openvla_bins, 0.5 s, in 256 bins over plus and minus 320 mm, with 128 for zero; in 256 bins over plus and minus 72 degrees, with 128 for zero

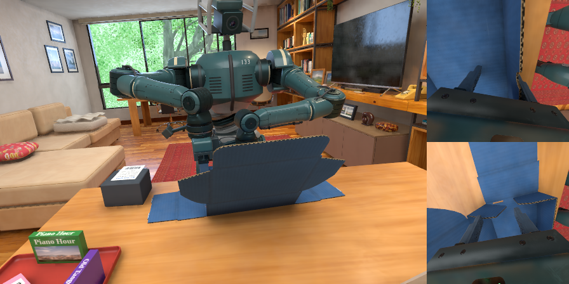R -25 97 656, 7 95 31, -13 -30 95, 69. L 109 130 795, 5 93 35, 21 -36 91, 69. Base. Camera 377, -7 -96 -29

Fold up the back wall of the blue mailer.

127 131 142 124 129 127 132 128 128 128 128 128 128 162 128 128 128
